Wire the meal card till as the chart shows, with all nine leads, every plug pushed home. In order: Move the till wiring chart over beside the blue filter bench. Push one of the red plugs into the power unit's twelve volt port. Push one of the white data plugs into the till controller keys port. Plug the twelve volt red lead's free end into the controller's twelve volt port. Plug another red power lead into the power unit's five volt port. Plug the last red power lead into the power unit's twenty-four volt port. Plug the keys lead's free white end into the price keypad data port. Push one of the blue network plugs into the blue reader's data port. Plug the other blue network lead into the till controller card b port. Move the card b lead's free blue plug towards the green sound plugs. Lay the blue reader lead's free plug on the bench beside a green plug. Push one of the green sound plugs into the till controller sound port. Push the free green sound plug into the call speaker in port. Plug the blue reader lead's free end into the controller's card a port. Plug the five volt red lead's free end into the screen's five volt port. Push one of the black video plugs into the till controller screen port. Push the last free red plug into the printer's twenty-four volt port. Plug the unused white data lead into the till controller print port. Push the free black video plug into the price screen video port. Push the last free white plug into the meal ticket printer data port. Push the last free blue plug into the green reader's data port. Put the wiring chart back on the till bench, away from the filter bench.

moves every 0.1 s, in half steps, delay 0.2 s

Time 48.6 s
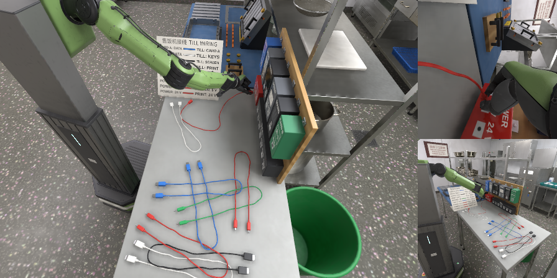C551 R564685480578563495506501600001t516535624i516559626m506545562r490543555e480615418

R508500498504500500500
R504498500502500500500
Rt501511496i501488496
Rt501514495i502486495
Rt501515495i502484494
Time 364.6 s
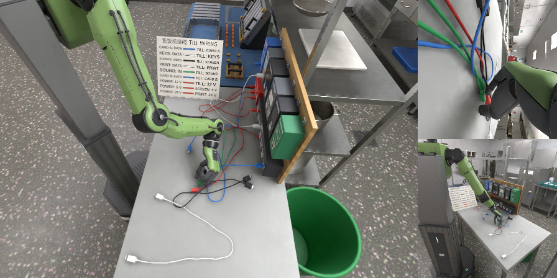C551 R500694352440566455558497418014t515526624i515567626m507543574r490540566e463617365

R495506509502502499500i499500499
hold
hold
hold
Ri500499500
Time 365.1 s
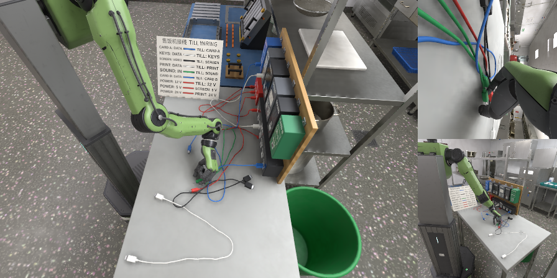C551 R499696354440567457557498418014t515526624i515568625m507543574r490540566e462618365

R500502500t500503500i500497500
R506504498495508504500i501497500
R510504498491516510500t501509498i501492498m500500498r500500498
R509502501493512509500t502514496i502487496m500500497r500500497
R504502500t502514496i502486496m500500497r500500497
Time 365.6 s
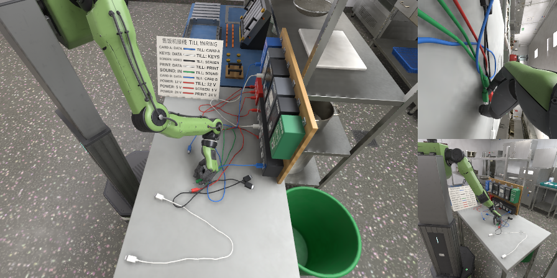C551 R500696353437565458554497416011t514528624i515566625m507543574r490540566e465619369

R500502500500500500500m500500497r500500497
Rm500500497r500500497
Rt501508498m500500497r500500497
Ri502490497m500500497r500500497
Rt501509497m500500497r500501497
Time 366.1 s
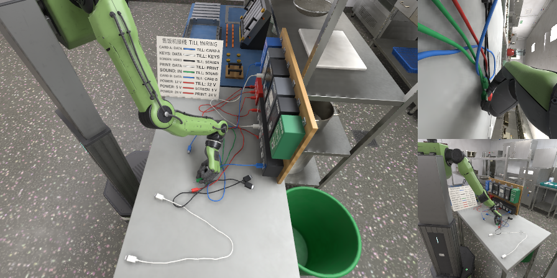C551 R500696353434563459551497414000t516537622i516560624m507543569r490540561e466619370

Ri502489497m500500497
Rm500500497r500501498
Rr500501498
Rt501511496i502486495m500501498
R500498500t501512496i502484495r500501499
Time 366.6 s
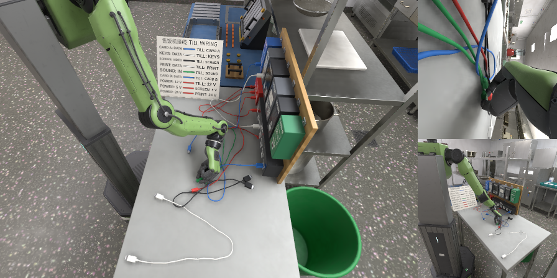C551 R500696353434563459551497414000t516538622i516560624m507544565r490541557e466619370

R498490501499500503500t501513495i503484494
R498478501495500504500
R500468500494498502500t501509498i502490497m500501499r500501500
R500462500496492495500t501504499i500496499
R498460501500486489500
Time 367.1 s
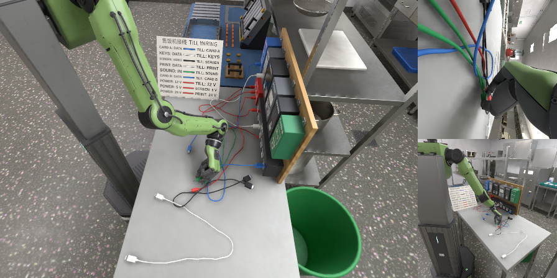C551 R500692354433561457551495414000t515537623i516559624m507544563r490543556e466618368

R496474502t501506498i500494498
Rt501505499i501495499
R500500500500500500500
Rt501506498i501494498
R500500500t501507498i501493498
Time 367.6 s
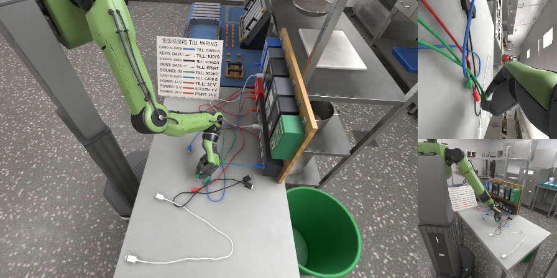C551 R500686354440564452556492418001t515536623i516559624m507545562r490544556e464616362

hold
hold
hold
R498500501
R498500501
